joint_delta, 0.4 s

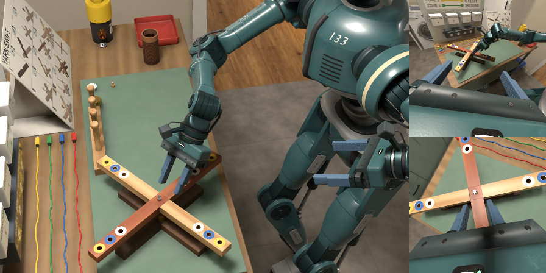R joints 64 2 -68 81 -143 79 43, 558 99 119, 51 25 -82, 45 -89 1, 41. L joints -41 51 79 132 125 -74 142, 297 346 330, 64 -66 -39, -75 -66 -11, 110. Torso joints 438. Base. Camera 846 1063 1221, -26 -68 -69, -93 37 0

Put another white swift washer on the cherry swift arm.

R543528554560530578497503 L500501500501500501501500
